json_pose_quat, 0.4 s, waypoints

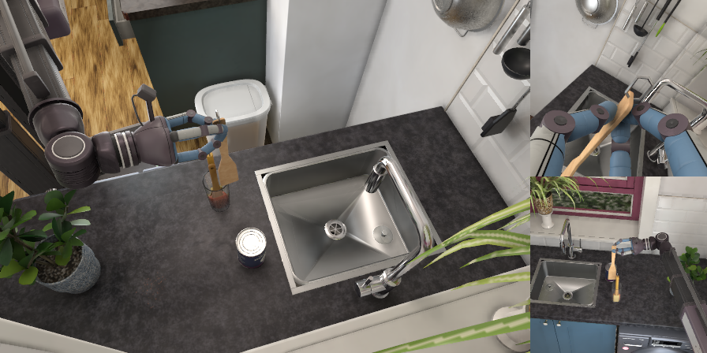R 400 -694 1238, 98 4 -19, 3 -100 -4, 0, tips 0 -9 147, 5 5 146, -5 5 145. Camera 317 -1109 1794, 19 46 -87, 93 -37 1
{"arm": {"position": [0.400, -0.694, 1.238], "rotation": [0.023, -0.770, 0.000, -0.638], "gripper": 0.000, "thumb": [0.000, -0.009, 0.147], "index": [0.005, 0.005, 0.146], "middle": [-0.005, 0.005, 0.145]}}

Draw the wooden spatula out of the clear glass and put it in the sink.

{"arm": {"position": [0.471, -0.688, 1.223], "rotation": [-0.003, -0.774, -0.161, -0.612], "gripper": 0.029, "thumb": [0.000, 0.016, 0.130], "index": [-0.023, -0.013, 0.121], "middle": [0.022, -0.013, 0.122]}}
